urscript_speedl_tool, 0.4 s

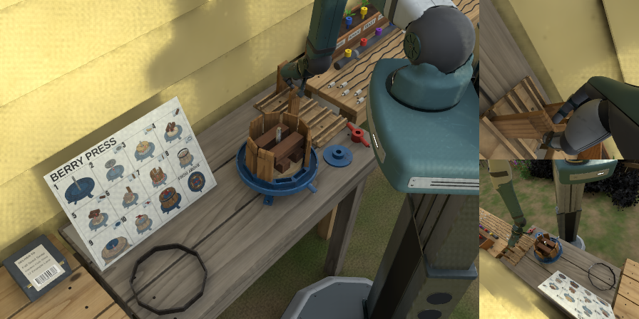R 177 1018 1272, 27 92 27, -71 0 70, 8, tips 15 31 124, 16 63 125, 6 44 74. Base. Camera 1153, 0 73 68, 100 1 0

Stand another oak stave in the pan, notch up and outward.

speedl(in_tool([0.009, -0.001, 0.019, 0.00, 0.01, -0.01]), a=5)
rq_move(255)
set_thumb([0.001, 0.014, 0.000])
set_index([0.003, -0.016, 0.000])
set_middle([0.000, 0.000, 0.000])
set_base([0.000, 0.000, 0.000])
